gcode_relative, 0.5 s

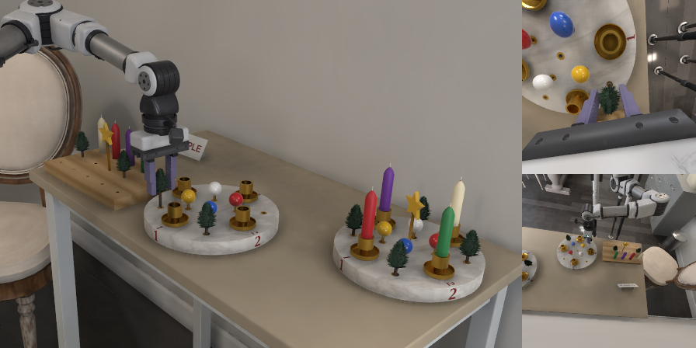R 569 -223 80, 0 -1 -100, -99 17 0, 36. Base. Camera -251 -1058 575, 76 54 -37, 59 -80 5

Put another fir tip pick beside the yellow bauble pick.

G91 G1 X-0.1 Y0.2 Z-7.5 A0.0 B0.0 C0.0 S1.0
